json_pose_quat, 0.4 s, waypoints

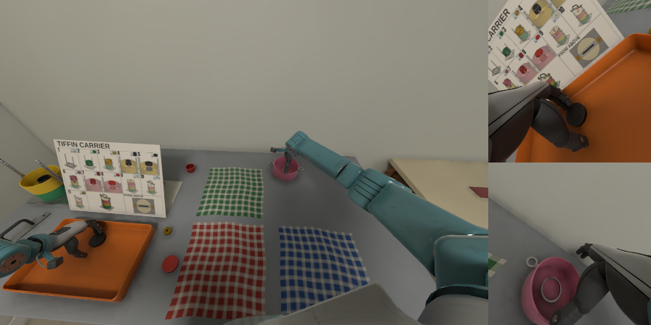R 640 -376 73, -1 0 -100, 86 -51 0, 96, tips 16 -36 106, 21 129 107, 4 130 108. L 483 446 29, 0 1 -100, -98 21 0, 66, tips 15 -6 125, 21 -87 126, 4 -87 125. Base. Head -15 44. Camera 132 -21 632, 69 -19 -70, -26 -97 0
{"right": {"position": [0.640, -0.376, 0.073], "rotation": [0.000, -0.870, -0.493, 0.003], "gripper": 0.096, "thumb": [0.016, -0.036, 0.106], "index": [0.021, 0.129, 0.107], "middle": [0.004, 0.130, 0.108]}, "left": {"position": [0.483, 0.446, 0.029], "rotation": [0.002, -0.628, 0.778, 0.001], "gripper": 0.066, "thumb": [0.015, -0.006, 0.125], "index": [0.021, -0.087, 0.126], "middle": [0.004, -0.087, 0.125]}, "base": [0.000, 0.000, 0.000], "head": [-0.261, 0.769]}

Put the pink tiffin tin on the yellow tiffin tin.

{"right": {"position": [0.639, -0.375, 0.044], "rotation": [0.000, -0.870, -0.493, 0.002], "thumb": [0.015, -0.037, 0.107], "index": [0.021, 0.129, 0.108]}, "left": {"position": [0.483, 0.446, 0.028], "rotation": [0.003, -0.628, 0.778, 0.001], "index": [0.021, -0.088, 0.125], "middle": [0.004, -0.088, 0.125]}}
